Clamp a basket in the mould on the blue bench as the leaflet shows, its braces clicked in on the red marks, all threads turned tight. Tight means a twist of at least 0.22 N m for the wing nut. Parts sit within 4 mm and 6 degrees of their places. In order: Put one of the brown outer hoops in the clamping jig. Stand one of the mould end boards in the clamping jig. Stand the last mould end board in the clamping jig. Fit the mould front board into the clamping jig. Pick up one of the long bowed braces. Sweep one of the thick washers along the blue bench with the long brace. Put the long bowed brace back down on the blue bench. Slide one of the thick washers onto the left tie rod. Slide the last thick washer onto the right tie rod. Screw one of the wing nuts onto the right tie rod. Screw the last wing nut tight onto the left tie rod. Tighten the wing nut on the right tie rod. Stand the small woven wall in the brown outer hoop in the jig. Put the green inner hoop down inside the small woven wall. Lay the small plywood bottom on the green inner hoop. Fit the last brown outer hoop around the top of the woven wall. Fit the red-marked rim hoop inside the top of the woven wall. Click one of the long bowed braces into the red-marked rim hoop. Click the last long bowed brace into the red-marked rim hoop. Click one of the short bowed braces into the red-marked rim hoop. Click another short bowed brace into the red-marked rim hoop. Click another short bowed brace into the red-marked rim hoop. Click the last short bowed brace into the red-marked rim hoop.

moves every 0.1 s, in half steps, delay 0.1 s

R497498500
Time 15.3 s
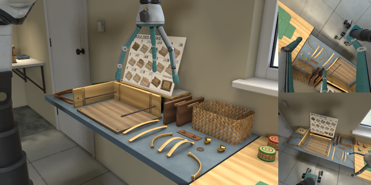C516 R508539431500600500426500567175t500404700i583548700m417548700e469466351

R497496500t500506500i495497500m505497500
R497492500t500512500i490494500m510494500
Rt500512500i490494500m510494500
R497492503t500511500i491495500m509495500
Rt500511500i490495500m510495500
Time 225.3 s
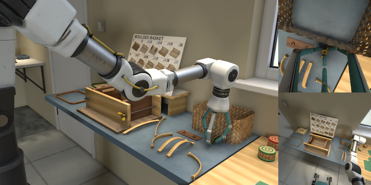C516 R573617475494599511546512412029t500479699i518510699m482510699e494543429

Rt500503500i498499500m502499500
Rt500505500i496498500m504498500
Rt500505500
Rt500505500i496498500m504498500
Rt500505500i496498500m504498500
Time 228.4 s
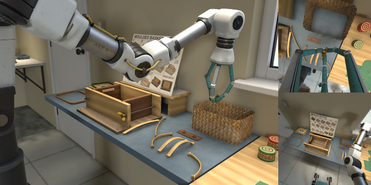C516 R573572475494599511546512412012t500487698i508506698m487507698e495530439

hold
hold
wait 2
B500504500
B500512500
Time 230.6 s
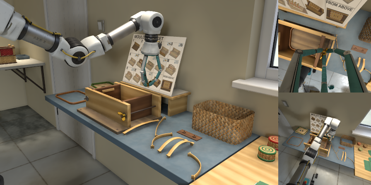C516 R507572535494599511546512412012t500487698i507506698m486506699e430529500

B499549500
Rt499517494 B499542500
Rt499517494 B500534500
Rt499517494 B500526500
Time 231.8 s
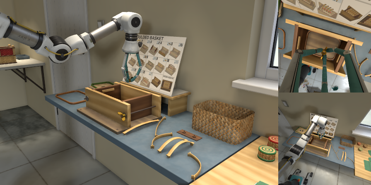C516 R487572554494599511546512412012t500487698i509505698m488507698e409529519

Rt499517493
Rt499517494m524483488
Rt499517494
Rt499517494
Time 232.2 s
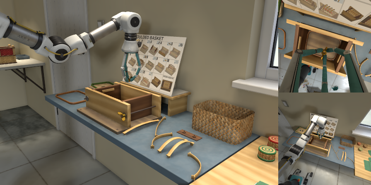C516 R486572554494599511546512412012t500487698i509505698m488507698e408529519

Rt499517494
Rt499517494
R487486509501500499500t499517494e494490511
R466458534504500496500t499517494i482490492e467474541
R445436561510496488500t499517494e436476561
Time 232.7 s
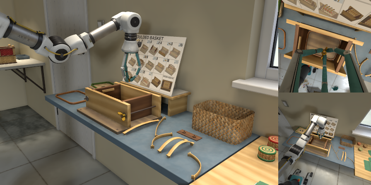C516 R486572555494599511546512412012t500487698i509505698m488507698e408529520

R437434579520486471500t498517494e410502558
R440450582526474457500t498517494
R448466577528458447500t498517494e402570508
R453478573525446442500t498517494e421596472
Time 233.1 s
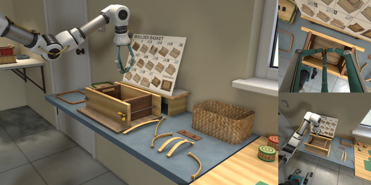C516 R478562567507598521554514417012t500487698i509505698m488507698e394529529

R449484566520440436500t498517494i482491492e442618437
R438488560516440431500t498517494e456632405
R421490550512442430500t498517494m524483488e469636374
R402496538507446428500t498517494e470630354
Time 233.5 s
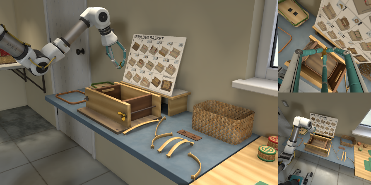C516 R473559579529588537577501437012t500487698i509505698m488507698e381548521

R384502525505448425500t498517494e454618349
R372510509501452424500t498517494e432606346
R363518493496456422500t498517494e421592337
R362526477495464423500t498517494e420576324
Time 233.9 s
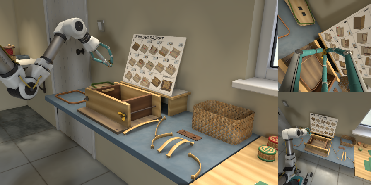C516 R456557586552567554586461466012t500487698i508505698m488507698e373569496

R364540464493470425500t498517494e422560311
R372554452492474429500t498517494e426540307
R382570445490480430500t499517494e432522310
R398584442490484433500t499517494e441504320
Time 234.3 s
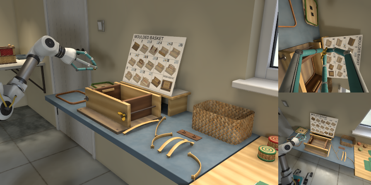C516 R434562581565543562565426483012t500487698i508505698m488507698e359580466

R416600441490488436500t499517494m523482488e453490339
R436612442488490440500t499517494e478482363
R454626444488492443500t499517494i482491492e515480389
R474632448490494447500t499517494m524483488e552482417
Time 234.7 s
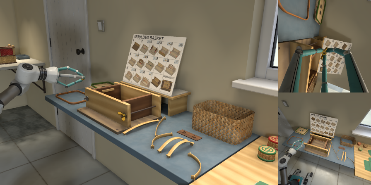C516 R420576571573520565533406492012t500487698i508506698m487507698e350580438

R495634453491496451500t498517494e576486450
R507616461492498461500t498517494e573490476
R508574476495498474500t499517494
Rt498517494
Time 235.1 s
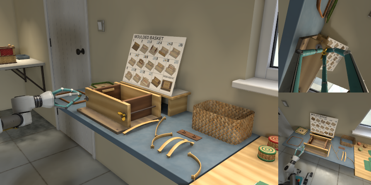C516 R418598562575503566505400499012t500487698i508506698m487507698e360578427

Rt498517494
Rt498517494
Rt498517494
Rt498517494
Rt498517494
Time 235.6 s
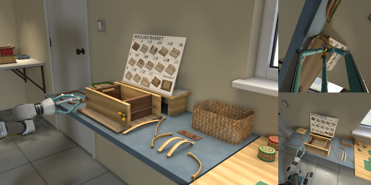C516 R418602561575500567500400500012t500487698i508506698m487507698e363577427

R500498503t498517494
R502498509499502501500t498517494
R506500516t498517494
R511498517t498517494
R512500516t498517494
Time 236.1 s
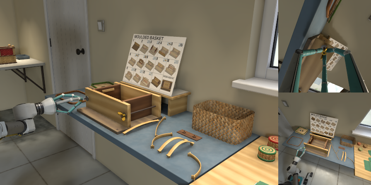C516 R419602562575500566501400500012t500487698i508506698m487507698e363578428

R511498512t498517494
R508498509t498517494
R508498509t498517494
R505498509t498517494
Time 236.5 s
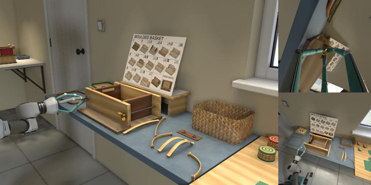C516 R421602564575501566501400500012t500487698i508506698m487507698e364578431

Rt498517494
R500498503t498517494
Rt498517494
Rt498517494
Rt498517494
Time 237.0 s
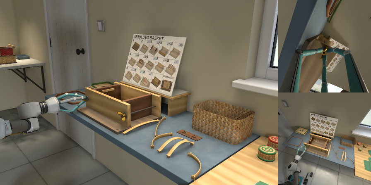C516 R423602565575501566501400500012t500487698i508506698m487507698e364578432

Rt498517494
R504498504t498517494
R511498512t498517494
R512496513t498517494
Rt498517494
R503498503t498516494
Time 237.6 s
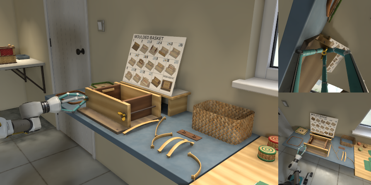C516 R424602567575501566501400500012t500487698i508506698m487507698e365579433

Rt498516495i482490492
Rt498516495
Rt498516495
R501498501t499510497i489494496m515489494
R497498500t500502499i498499499m503498499
R493498495t500499500i501500500m499500500
R489498491t500499500i501501500m499500500
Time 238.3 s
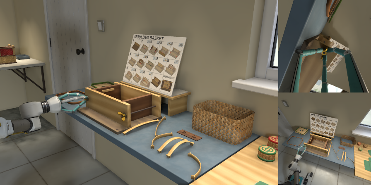C516 R424602567575501566501400500014t500487698i509506699m487508699e365579433

R488494490t500498500i501501500m499500500
R491484487t500498500i502501500m498501500
R492474491t500492500i509505500m493504500
R492468500t500484500i515508500m488507500
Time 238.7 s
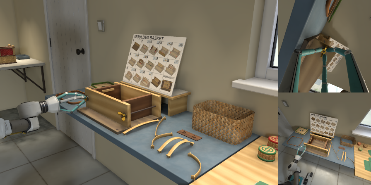C516 R423601565575501566501400500018t500483698i511508699m485508699e364578432

R487464512t500477501i518509501m485509501
R479460522t500477501i517509501m484509501
R478452523t500490500m490506500
R485442514t500499500i506503500m495503500
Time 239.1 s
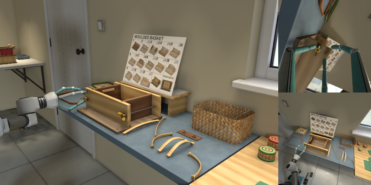C516 R421595567575501566501400500067t500456699i532519700m467519700e362578431

R502440496t500504500
R522450474
R534476458t500506500
R540510452t500506500
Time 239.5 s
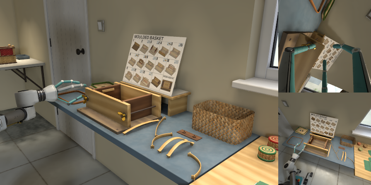C516 R421587567575501566501400501072t500455700i536520700m464521699e359579431

R533538462500502497500
R514560482
R491562508t500498500
R470548533t500496500
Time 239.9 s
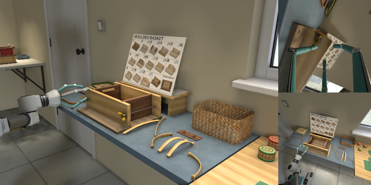C516 R426593560576500566500400500066t500464699i536520700m464521699e364577425

R458522546t500495501
R455488549t500495501
R463458539t500496501
R482436519t500498500
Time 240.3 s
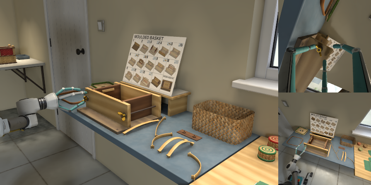C516 R421596567576500565500400500070t500458700i536520700m464521699e362579432

R503434494e482498484
R525446471t500503499e500492465
R537472455t500505499e518486454
R542506451t500505499e533484453
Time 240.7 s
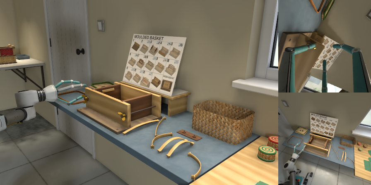C516 R421587566575501566500400501072t500455700i536520700m464521699e358579431

R534536460t500504499e536486465
R516560479e529494487
R496564504e515502511
R472552531t500497501e497510532
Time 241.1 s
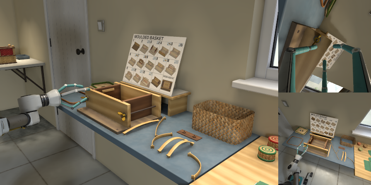C516 R427592561576500565500400500067t500463698i536520700m464521699e363577426

R458524546t500496501e481514542
R454490550t500496501e470514541
R461462541t500496501e468508527
R479438522e473502509
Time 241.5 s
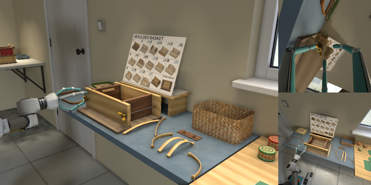C516 R421596567576500565500400500070t500458700i536520700m464521699e361579432

R500434497e485498487
R524444473t500503500e503492465
R537470455t500505499e519488453
R542502451t500506499
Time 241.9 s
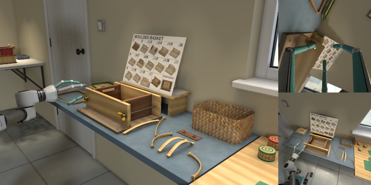C516 R422587567575501566501400501073t500454700i536520700m464521699e358579432

R536532459t500505499
R519556477
R499564501t500499500
R475554529
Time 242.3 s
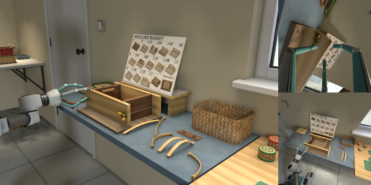C516 R427592561576500565500400500067t500463699i536520700m464521699e363577426

R460528545t500495501
R454494550t500495501
R460464542t500495501
R476440524
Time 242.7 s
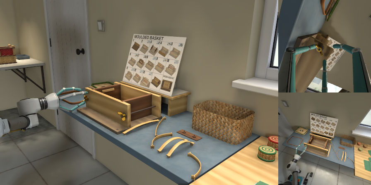C516 R422596567576500565500400500070t500458700i536520700m464521699e361579432

R497432500
R522442474t500503499
R537466458t500505499
R542500451t500506499
